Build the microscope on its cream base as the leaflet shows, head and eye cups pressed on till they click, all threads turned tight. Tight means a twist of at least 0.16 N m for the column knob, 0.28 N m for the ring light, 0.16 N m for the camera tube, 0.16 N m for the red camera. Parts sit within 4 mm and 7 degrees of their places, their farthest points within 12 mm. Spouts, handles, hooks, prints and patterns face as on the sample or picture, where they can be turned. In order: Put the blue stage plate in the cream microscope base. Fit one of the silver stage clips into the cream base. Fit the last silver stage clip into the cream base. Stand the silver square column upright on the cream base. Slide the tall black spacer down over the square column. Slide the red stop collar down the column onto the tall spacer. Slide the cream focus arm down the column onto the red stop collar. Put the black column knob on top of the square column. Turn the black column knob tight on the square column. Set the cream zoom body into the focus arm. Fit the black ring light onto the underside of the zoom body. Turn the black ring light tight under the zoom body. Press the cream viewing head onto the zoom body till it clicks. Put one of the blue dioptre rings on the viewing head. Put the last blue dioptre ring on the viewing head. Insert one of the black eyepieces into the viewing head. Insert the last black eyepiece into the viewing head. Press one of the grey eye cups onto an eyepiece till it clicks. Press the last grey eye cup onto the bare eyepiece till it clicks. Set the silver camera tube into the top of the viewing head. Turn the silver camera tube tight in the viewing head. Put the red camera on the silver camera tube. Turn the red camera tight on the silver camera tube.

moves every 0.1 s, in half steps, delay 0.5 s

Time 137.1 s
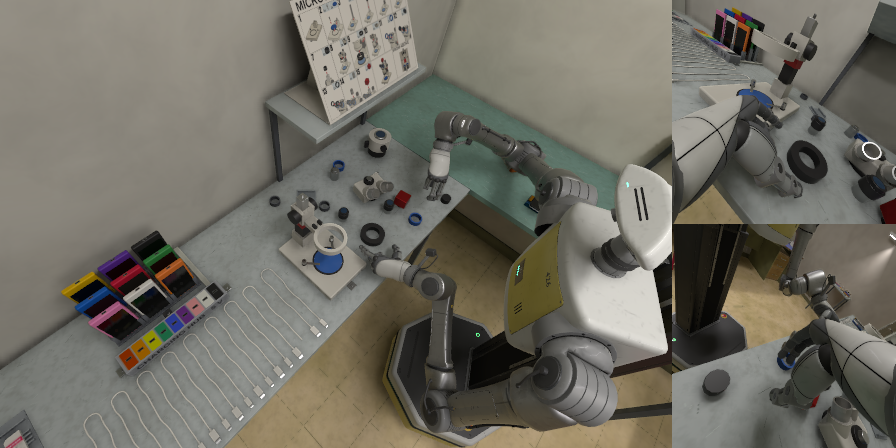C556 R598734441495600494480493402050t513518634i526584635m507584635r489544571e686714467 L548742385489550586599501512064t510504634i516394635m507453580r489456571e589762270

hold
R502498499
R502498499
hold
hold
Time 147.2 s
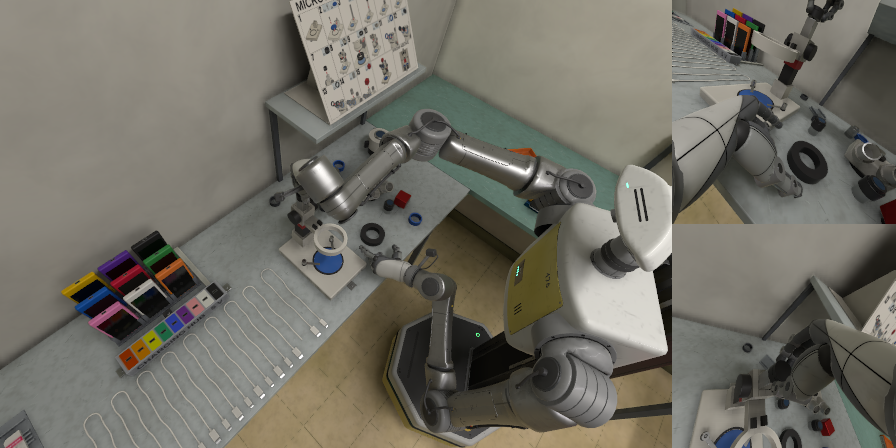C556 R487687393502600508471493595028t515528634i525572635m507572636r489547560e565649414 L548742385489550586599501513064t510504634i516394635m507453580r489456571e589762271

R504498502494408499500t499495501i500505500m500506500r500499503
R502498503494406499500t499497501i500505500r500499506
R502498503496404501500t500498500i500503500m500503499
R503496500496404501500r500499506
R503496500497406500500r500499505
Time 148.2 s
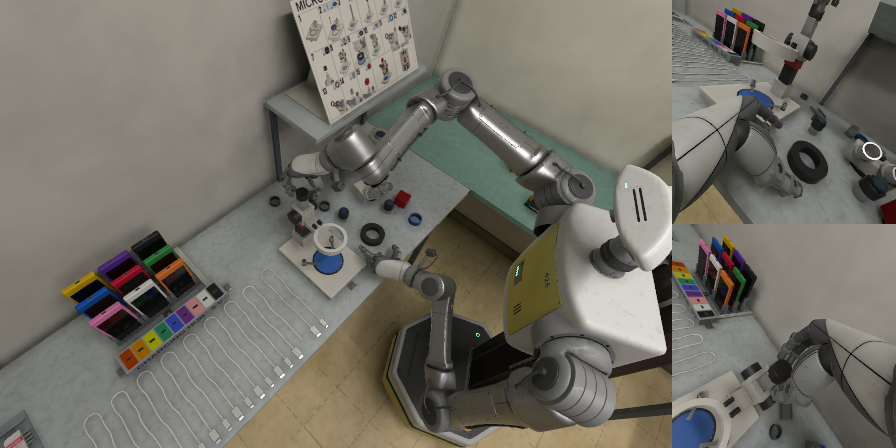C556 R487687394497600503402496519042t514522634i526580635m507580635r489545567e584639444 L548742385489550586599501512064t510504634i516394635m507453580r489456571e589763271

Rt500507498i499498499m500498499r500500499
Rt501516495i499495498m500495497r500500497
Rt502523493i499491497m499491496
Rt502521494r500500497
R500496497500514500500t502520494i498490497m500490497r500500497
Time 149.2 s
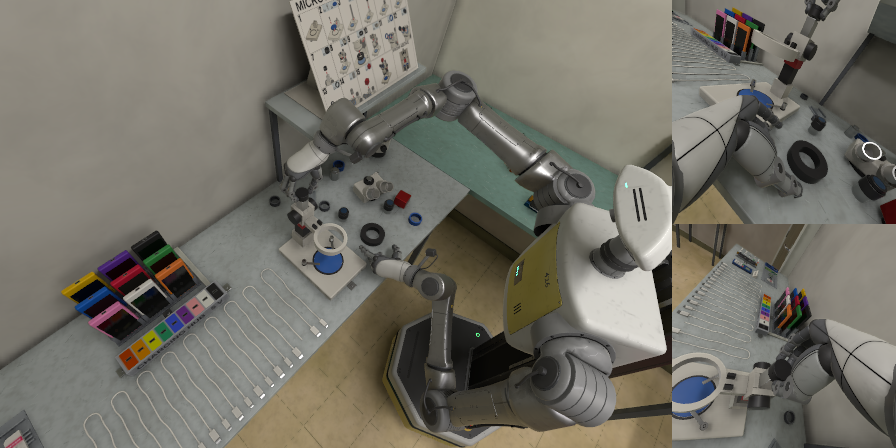C556 R487687394497600499410497456028t515529634i526574635m506573634r489543568e587645450 L548742385489550586599501513064t510504634i516394635m507453580r489456571e589763271

R499498496501594502500t501520494
R500498497500594500500t501520494r500501498e453482423
R500498497500594500500t501520494r500501499
R500498497503594500500t501520494r500501499
R503498498503586500500t501520494r500501499e454498409
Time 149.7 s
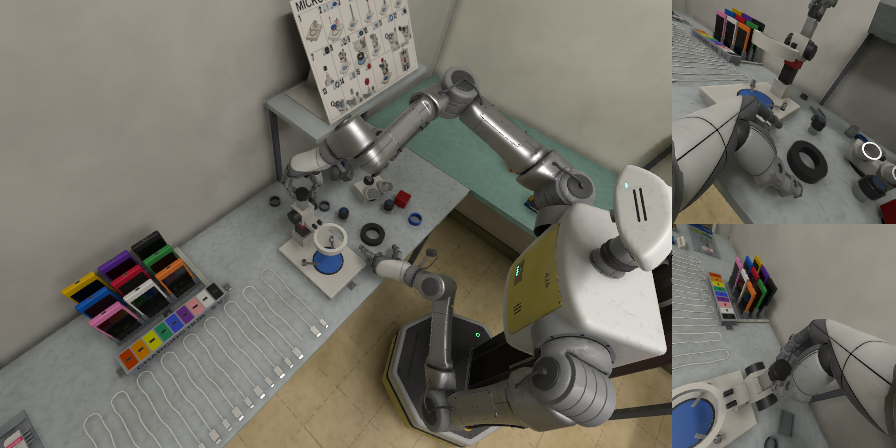C556 R487687394497600501401497514028t515529634i526574635m506573635r489544563e585640445 L548742385489550586599501513064t510504634i516394635m507453580r489456571e589763271

R503498498502574499500t501520494e467482409
R504496499502552499500t500510498i499495499m500496499e478478426
R504496499502524499500t500499500i500499500m500499500r500499501
R503496500502492499500i500501500m500501500
R504498502500462500500
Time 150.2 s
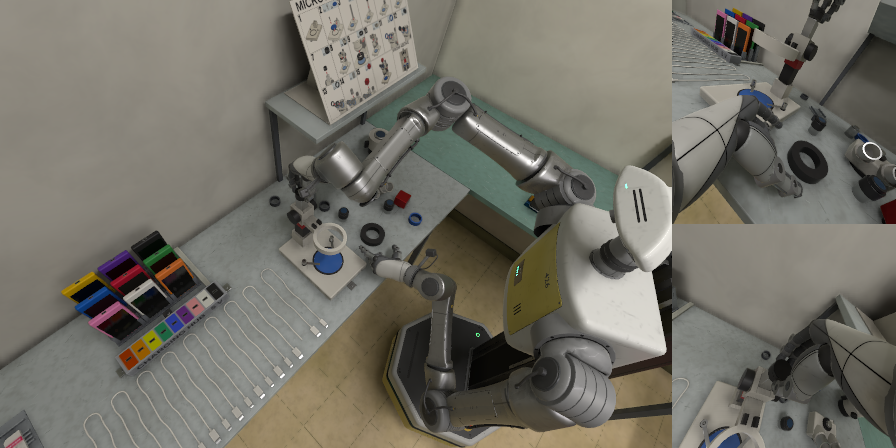C556 R486687394498600502440497580028t515529634i526574635m507573635r489546561e573636426 L548742385489550586599501513064t510504634i516394635m507453580r489456571e589763271

R504500502500438500500t500500499i500501500m500501500e527492560
R504498502500420500500i500501500m500501500
R503498500500410500500t499495500i500505500m500505500
R503500500499408498500t499494501i500505500m500505500r500499505e547506583
R503500500497408500500i500503500r501498507
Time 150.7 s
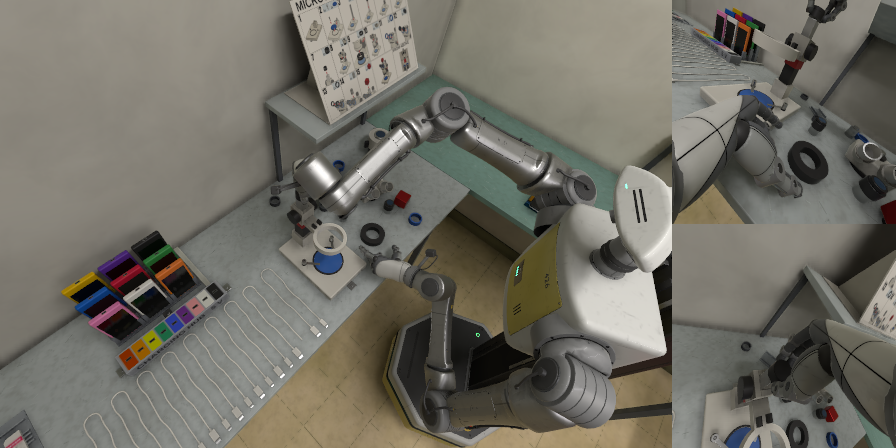C556 R486687394499600504479496598031t515527634i526575636m506574635r489546561e569632414 L548742385489550586599501513064t510504634i516394635m507453580r489456571e589763271

R503498500498406501500t500498500r501498507
R503498500498406501500r500499505
R503498500497406500500r500500503e528526546
R501498502497414500500t501505500i500496500m500496500r500500503
R500496500498426501500t501509500i500492500m500493500
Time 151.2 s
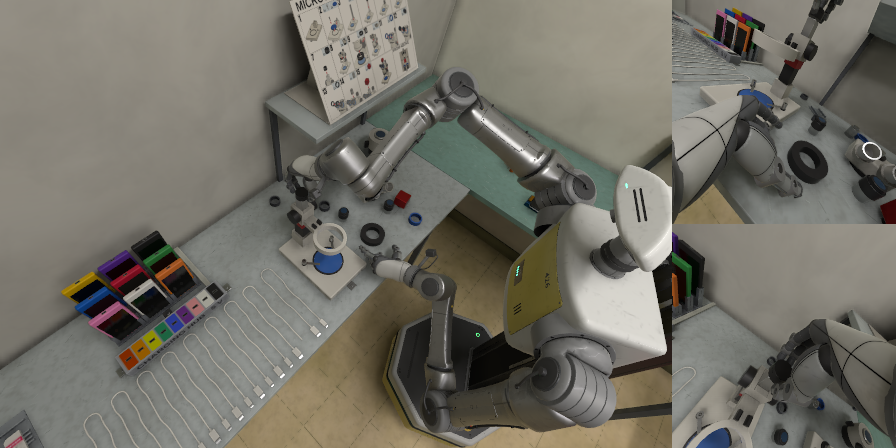C556 R486687394498600503425496566037t514525634i526578636m506577635r489545561e579631433 L548742385489550586599501512064t510504634i516394635m507453580r489456571e589763271

R502498499498450501500t502511500i500490500m500490500r500500501
R502498499498478501500t500501500i500499500m500499500
Rt500506498i499497498m500498498r500500498
Rt501514496i498494498m500494497r500500497
Rt501519494i498491497m500491496r500500497
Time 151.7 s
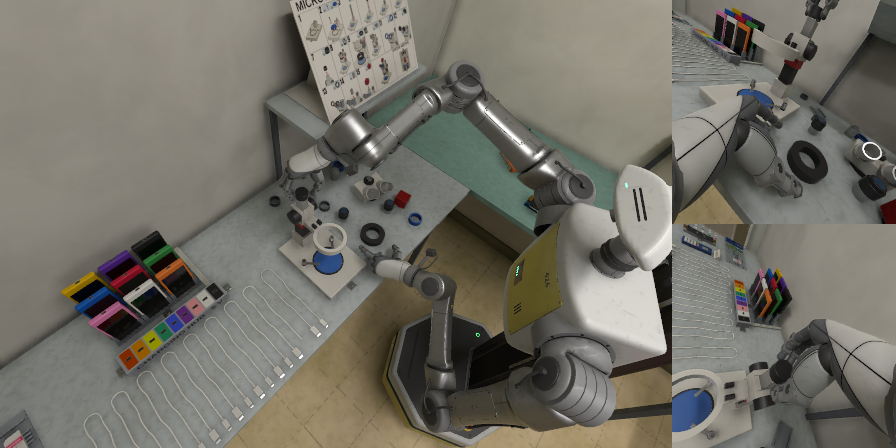C556 R487687394497600500403497478041t514522634i526579636m506579635r489543571e588637448 L548742385489550586599501513064t510504634i516394635m507453580r489456571e589763271

Rt501518495i499491498r500500497
R500496497500504500500t501519495i499489498m500490497r500500497
R500496497500524500500t501519495r500500497
R503498498500550500500t501519494r500500497e499476488
R503498498500572500500t501520494r500501497
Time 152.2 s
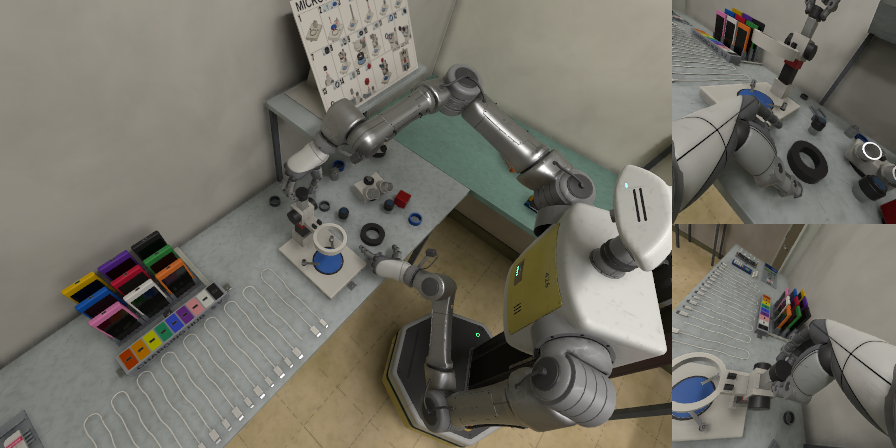C556 R487687394496600499410497456030t515528634i526574635m506574635r490543571e588640449 L548742385489550586599501513064t510504634i516394635m507453580r489456571e589763271

R503498498500586500500t501519494r500501497
R502498496500592500500t501519494r500501497
R502498496501594502500t501519495e458478436
R500498497503594500500t501519495r500501498
R500498497502594499500t501519494
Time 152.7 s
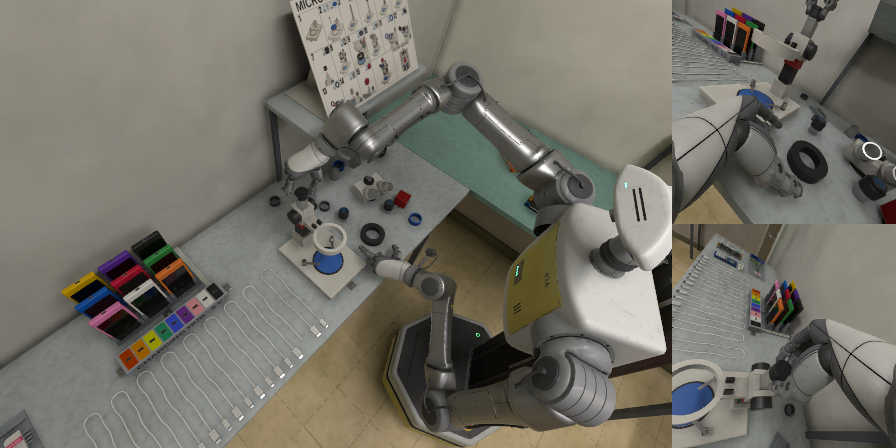C556 R486687394497600499404497474028t515529634i526573635m507573635r490543565e589637448 L548742385489550586599501513064t510504634i516394635m507453580r489456571e589763271

R502498496502594499500t501520494r499502499e449494408
R503498498502592499500t501520494
R503498498502580499500t501520494
R503498498502564499500t501515496i499493498m500493498
R503496498502536499500t500505499i500498499m500498499
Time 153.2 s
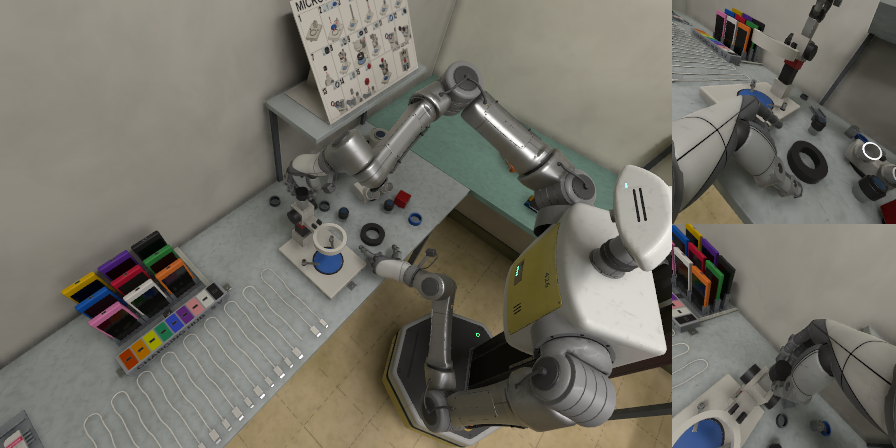C556 R486687394497600501416496554028t515529634i526573635m507573635r489545561e581631435 L548742385489550586599501513064t510504634i516394635m507453580r489456571e589763271

R504496499502508499500t500499500i500501500m500501500
R506496501500476500500e509492518
R506498501500450500500t500499500
R506500501500428500500i500501500m500501500
R503500500499414498500t500497500i500503500m500503500
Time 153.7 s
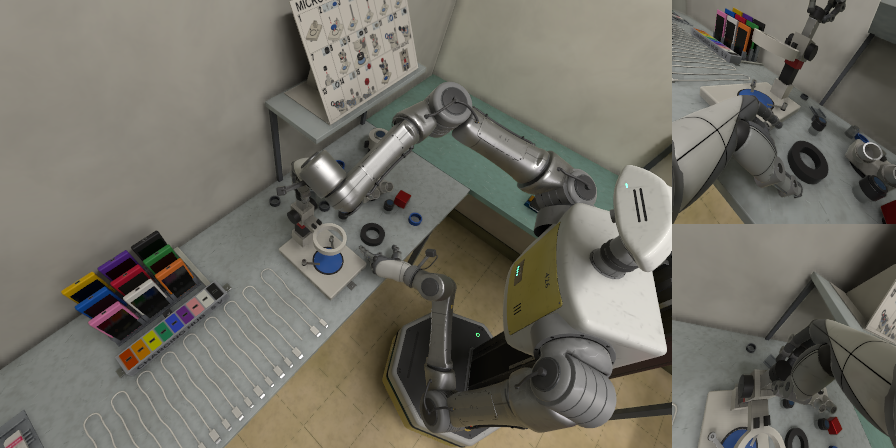C556 R486687394499600503477497597028t515529634i526573635m507573635r489547560e570632415 L548742385489550586599501513064t510504634i516394635m507453580r489456571e589762271

R503498500499408498500t499495500i500506500m500506500r501498503e544504582
R503500500500406500500i499505500m500504500r500499505
R503500500498406501500i499502500r500499506
R503498500497408500500r500499506e539524566
R503498500497408500500r500499505
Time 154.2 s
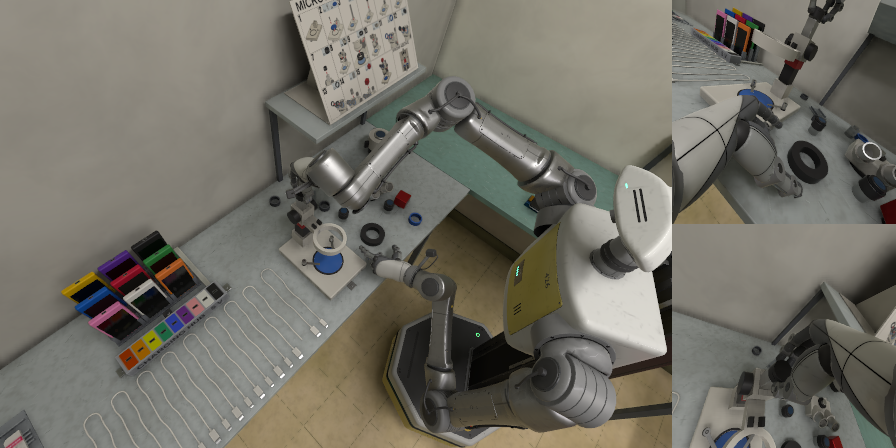C556 R487687394498600504451496587032t515527634i526575636m507575635r489547560e574630422 L548742385489550586599501512064t510504634i516394635m507453580r489456571e589763271

R502498499497410500500t500502500i500498500m500498500r500499505
R500498500498420501500t501506500i500494500m500495500r500499503
R500498500498436501500t501509500i500491500m500492500
R502498499497462500500t502510500i500494500m500490500e496512501
Rt500499500i500494500m500499500
